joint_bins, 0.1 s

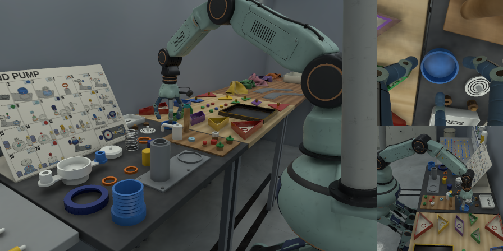R joints 18 48 68 4 55 -92, 574 -191 45, 0 0 -100, 30 95 0, 80, tips 0 -48 147, 42 24 147, -42 24 147. Torso joints 214. Base. Camera -79 701 376, 50 -81 -31, -84 -54 4

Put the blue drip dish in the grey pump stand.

128 130 128 128 126 128 143 128 128 128 128 128 128 128 128 128 128 128 128 128
